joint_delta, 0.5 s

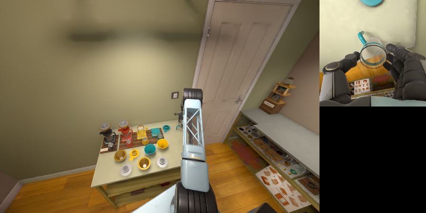R joints 36 62 -2 72 2 46 -2, 717 -498 99, 0 0 -100, 81 -59 0, 71, tips 0 -47 176, 30 44 178, 0 48 178, -30 45 178. Torso joints 631. Base. Camera 18 162 1000, 73 -38 -58, -46 -89 0

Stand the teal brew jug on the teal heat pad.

R514485534510459505441483t500522495i500487499m500480497r500487498 B500500500
